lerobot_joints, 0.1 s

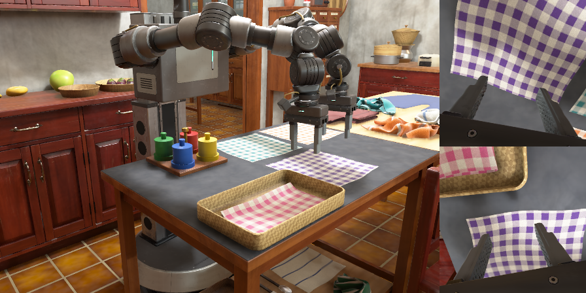R joints 104 -2 -125 51 -68 30 -126, 667 -101 96, 4 0 -100, -100 -3 -4, 60. L joints 104 -3 -122 52 -70 28 59, 660 91 97, 5 1 -100, -100 -4 -5, 68. Torso joints 642. Base. Camera 1181 -994 418, -65 69 -30, 73 68 -1
{"right_j1.pos": 103.7, "right_j2.pos": -2.3, "right_j3.pos": -124.7, "right_j4.pos": 51.1, "right_j5.pos": -68.3, "right_j6.pos": 30.4, "right_j7.pos": -125.9, "right_grip.pos": 55, "left_j1.pos": 103.6, "left_j2.pos": -2.7, "left_j3.pos": -122.1, "left_j4.pos": 52.2, "left_j5.pos": -70.3, "left_j6.pos": 28.0, "left_j7.pos": 59.1, "left_grip.pos": 62, "t1.pos": 642.0, "forward.pos": 0.0, "left.pos": 0.0, "turn_left.pos": 0.0}

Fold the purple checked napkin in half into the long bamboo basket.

{"right_j1.pos": 100.8, "right_j2.pos": -3.6, "right_j3.pos": -122.7, "right_j4.pos": 51.3, "right_j5.pos": -69.2, "right_j6.pos": 28.6, "right_j7.pos": -119.5, "right_grip.pos": 55, "left_j1.pos": 101.2, "left_j2.pos": -1.4, "left_j3.pos": -125.0, "left_j4.pos": 50.9, "left_j5.pos": -68.0, "left_j6.pos": 30.1, "left_j7.pos": 51.8, "left_grip.pos": 62, "t1.pos": 642.0, "forward.pos": 0.0, "left.pos": 0.0, "turn_left.pos": 0.0}
